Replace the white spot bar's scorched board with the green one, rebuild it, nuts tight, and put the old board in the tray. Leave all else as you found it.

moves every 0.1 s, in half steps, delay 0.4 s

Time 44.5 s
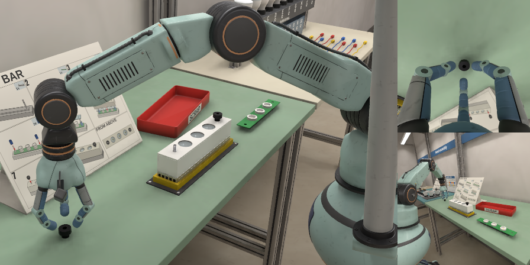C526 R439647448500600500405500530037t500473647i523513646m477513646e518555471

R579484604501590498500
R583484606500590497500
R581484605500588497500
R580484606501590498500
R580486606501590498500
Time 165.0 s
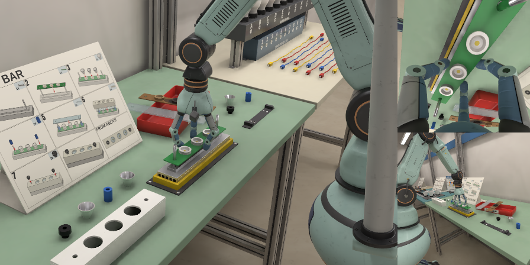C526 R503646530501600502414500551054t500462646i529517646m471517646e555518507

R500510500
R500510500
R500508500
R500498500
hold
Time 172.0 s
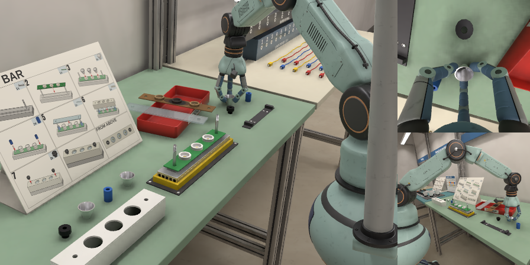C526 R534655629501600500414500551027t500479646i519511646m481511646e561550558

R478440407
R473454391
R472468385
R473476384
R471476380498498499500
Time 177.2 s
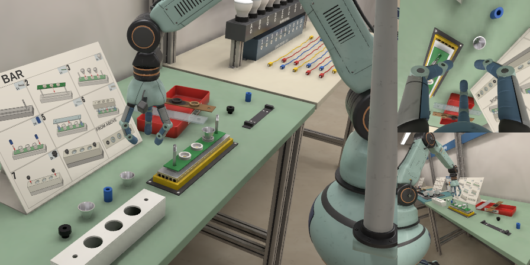C526 R472633505501600501413501550047t500468646i528516646m473516646e545523498

hold
hold
hold
hold
R500520500
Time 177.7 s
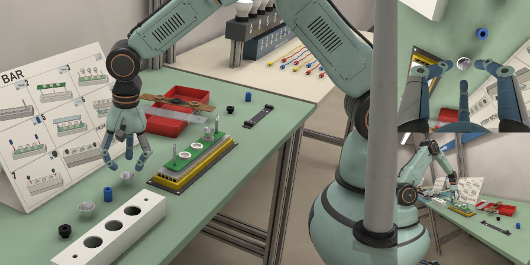C526 R464645497501600500413500550047t500468646i528516646m473516646e534531495

R499538502
R499538502
R502530501
R500524500
R500522500
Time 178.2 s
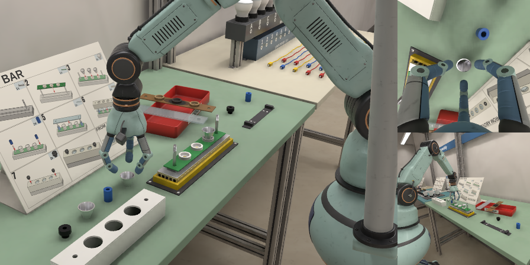C526 R464648497500600500413500550047t500468646i528516646m473516646e534532496

R500512500
hold
hold
Rt500506500i495497500m505497500
Rt500512500i490494500m510494500
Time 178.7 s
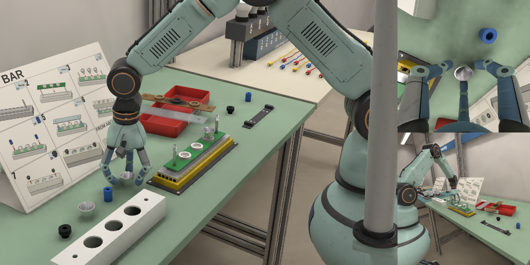C526 R464655497500600500413500550047t500468646i528516646m473516646e530536496

Ri490494500m510494500
Rt500502499i496498499m503498499
Rt500503499i495497498m505497498
Rt500504499i495498498m505497498
hold
hold
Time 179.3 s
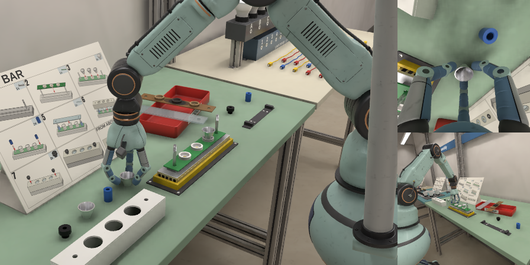C526 R464655497500600500413500550030t500478647i521512647m480512647e530536496

Ri496498499
hold
hold
R500488500
R502472501
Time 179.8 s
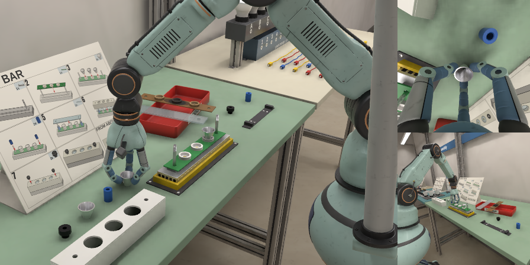C526 R464655497500600500413500550026t500479646i518511646m482511646e530536496

R505442504
R514418511
R538410529
R566420548500502500500
R587442561
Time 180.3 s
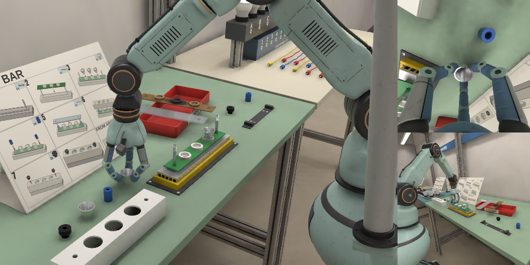C526 R464652498500600500413500550026t500479646i518511646m482511646e531534496

R596462571
R598478573
R600486574
R595504570
R583526559
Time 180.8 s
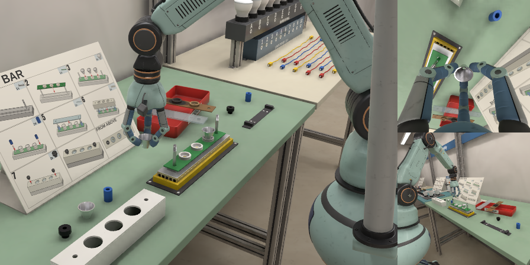C526 R477632507499600500414499550026t500479646i518511646m482511646e549520499

R554546539
R527554521
R510548507
R503538502
R500532500
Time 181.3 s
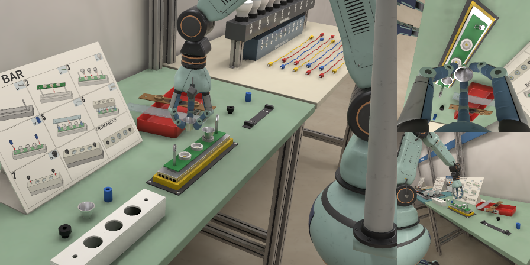C526 R502631526499600500414499550025t500479646i518511646m482511646e565513502

R500528500i497497499m504499499
R500516500
hold
R500500500
hold
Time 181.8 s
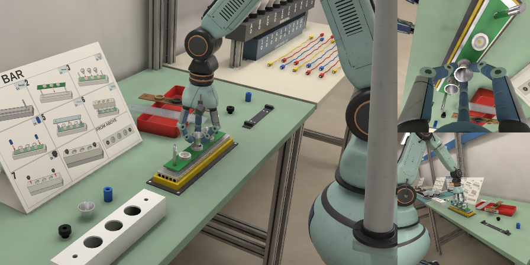C526 R506642528500600500414500550025t500479646i518511646m482511646e560515506

hold
R500500500500498500500t500501499i498499499m501499499
Rt500499500i499500500m500500501
Rt500498500i502501500m498501500
Rt500496500i504502500m496502500
Rt500489500i510506500m491505500
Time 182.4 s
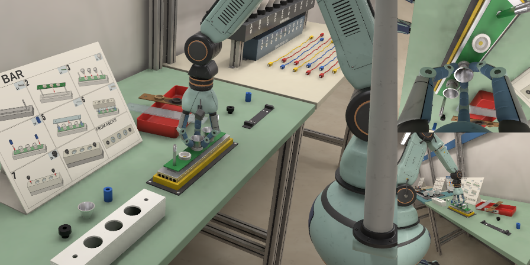C526 R506645528500600500414500551025t500480646i518510646m483511646e559516506

R500498500500502500500i508505500
Rt500493500
Rm497501500
Ri501501500
hold
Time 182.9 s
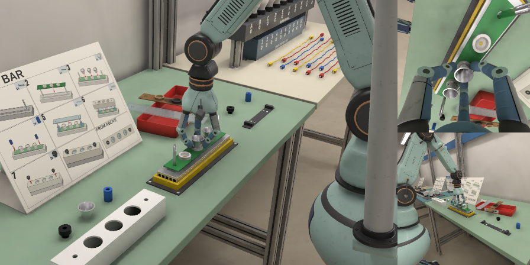C526 R506645528500600500413500550033t500475646i522512646m479513646e559516506

R500496500
R500476500
R497452498
R488436486
R473430469
R445450443
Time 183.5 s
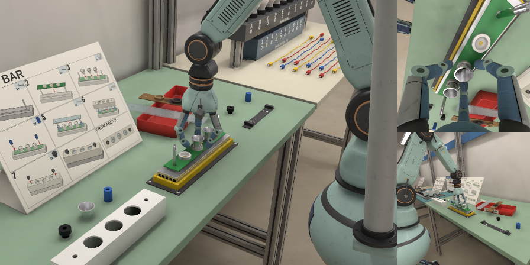C526 R506644528500600500414500551047t500468646i528516646m473516647e559516506

R424474419
R412496405
R409508402
R407514401
R409514402
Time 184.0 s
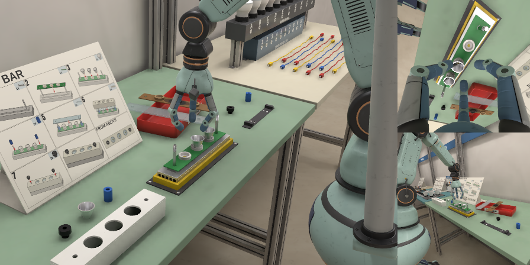C526 R500629522500600500414499551047t500468646i528516646m473516647e565512501

R409514402
R410516403
R410518403
R412522405
R422538415
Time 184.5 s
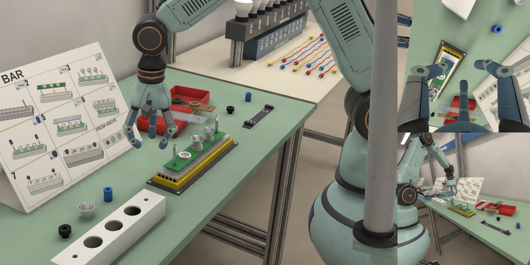C526 R476630495501600501414500550047t500468646i528516646m473516647e548520495

R434552429
R458554456
R480546480498500503500
R494528495
hold
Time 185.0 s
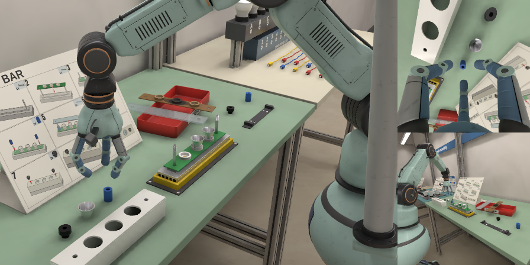C526 R453636470501600501414500550047t500468646i528516646m473516647e529536483

hold
hold
hold
R499520502
R497538500
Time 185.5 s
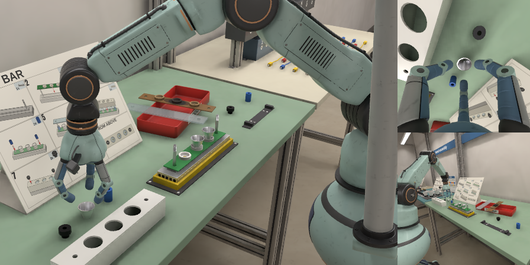C526 R447645464500600500414500550047t500468646i528516646m473516647e523544480

R497540500
R499530502
R502524501
R500522500
hold
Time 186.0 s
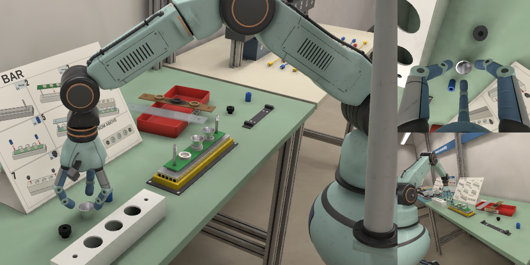C526 R446650464500600500414500550047t500468646i528516646m473516647e522546480

R500504500
Rt500505500i495497500m505497500
Rt500511500i490494500m510494500
Rt500511500i490494500m510494500
Rt500502500i496498499m504498499
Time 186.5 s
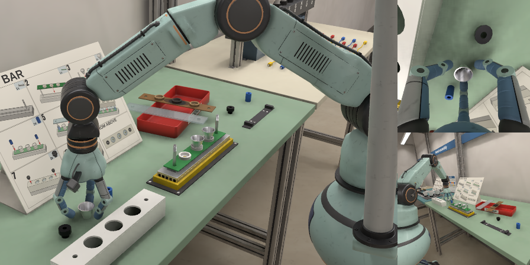C526 R446655464500600500414500550047t500468646i528516646m473516647e520549479

Rt500503499i495497498m505497498
Ri498499499m502499499
Rt500505499i496498499m504497499
Rm504498499
Ri496498499
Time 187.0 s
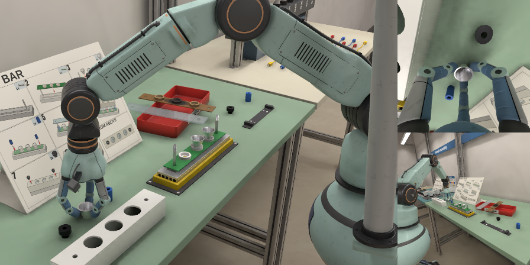C526 R446655464500600500414500550028t500477646i519511646m481511646e520549479

hold
hold
R500488500t500502499
R502472501
R508446509
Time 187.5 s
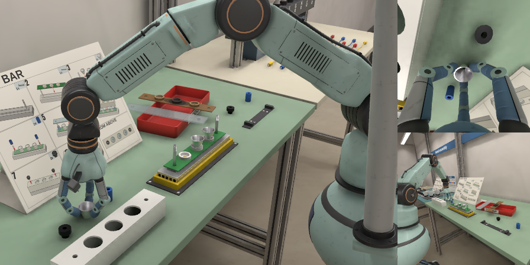C526 R446655464500600500414500550025t500479646i518510646m483510646e520549479

R520426520
R543420543
R564432561
R575448573
R582462580
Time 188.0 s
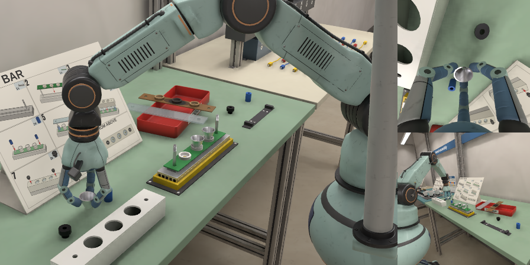C526 R448647465499600500414500550025t500479646i518510646m483510646e522545480

R584470584
R586472586
R585472583
R585472583
R585480583502500497500
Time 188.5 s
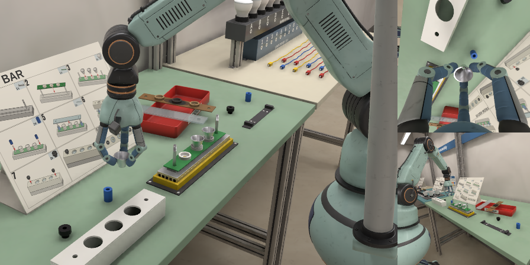C526 R466632483499600499414499550025t500479646i518510646m483510646e539527489

R584492582
R569522568
R551550552
R528562529
R511560511
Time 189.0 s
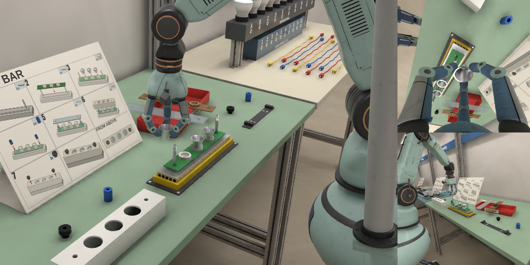C526 R489625506499600500414499550025t500479646i518510646m483510646e559515497

R503548502
R500538500
R500530500
R500526500
R500516500
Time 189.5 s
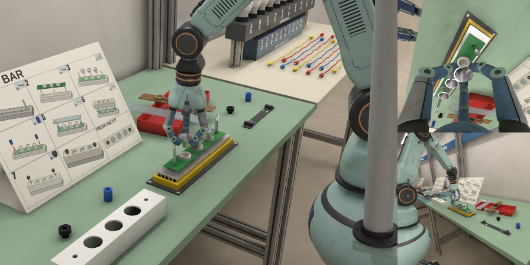C526 R498638515500600500414500550025t500479646i518510646m483510646e560515501

hold
Rm504499499
R500500500
hold
hold
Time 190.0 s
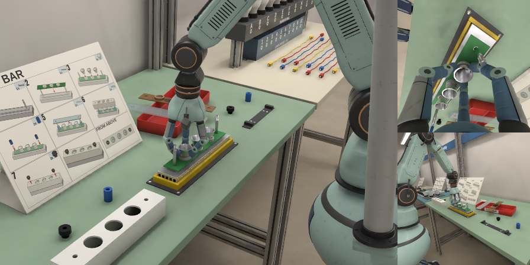C526 R498645515500600500414500551024t500479646i517510646m483510646e555517502

R500500500500498500500t500501500i499499499m502499499
Rt500499500i499500500m500499500
Rt500498500i502501500m498501500
Rt500496500i504502500m496502500
Rt500490500i510506500m490506500
